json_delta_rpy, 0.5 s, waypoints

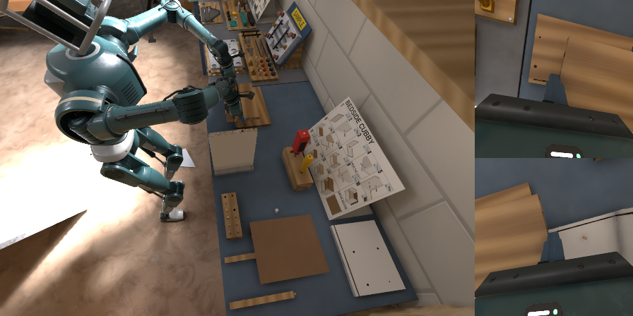R 547 -33 937, 36 -5 -93, -4 -100 4, 0. L 554 232 931, 35 -1 -94, -2 -100 0, 0. Base. Camera 409 -724 1712, 9 53 -85, 99 -15 1

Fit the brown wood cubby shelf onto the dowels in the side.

{"right": {"position": {"x": -92.2, "y": 48.5, "z": 2.5}, "rotation": {"roll": 0.1, "pitch": -0.4, "yaw": 1.5}}, "left": {"position": {"x": -98.9, "y": 37.9, "z": -0.2}, "rotation": {"roll": -1.7, "pitch": -0.3, "yaw": 1.0}}}
